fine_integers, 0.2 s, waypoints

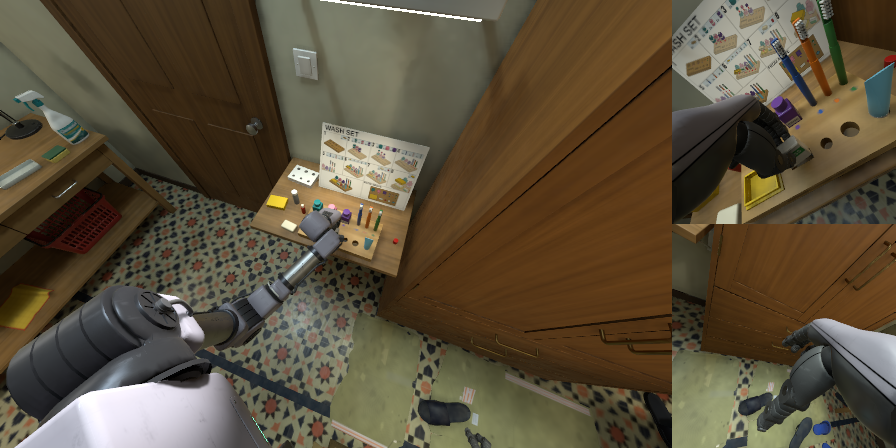R 270 -330 83, 0 0 -100, 100 0 0, 96, tips 15 -12 123, 26 105 124, 5 106 125, -16 106 122, -40 102 103. L 498 353 85, 1 0 -100, -92 -40 -1, 13, tips 15 -33 124, 22 -62 125, 5 -61 125, -12 -43 56, -28 -40 50. Base. Head 45 60. Camera 207 47 856, 35 36 -87, 71 -70 0
26975,-32989,8343,-22215,-22206,-15,9600,1501,-1207,12306,2592,10546,12443,500,10636,12531,-1610,10621,12173,-3973,10204,10317,49805,35286,8477,-26225,17192,-189,1328,1499,-3314,12404,2181,-6218,12482,500,-6065,12545,-1180,-4312,5564,-2773,-4005,5048,0,0,0,7900,10455

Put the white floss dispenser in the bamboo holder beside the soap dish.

26973,-32971,8377,-22423,-22145,10,9600,1499,-1201,12307,2591,10539,12445,500,10631,12533,-1610,10615,12175,-3972,10200,10320,49805,35286,8477,-25992,17204,-109,0,1499,-4513,12104,2182,-5682,12314,500,-5445,12314,-1169,-4316,5557,-2740,-3967,5085,4,-6,1,7869,10447
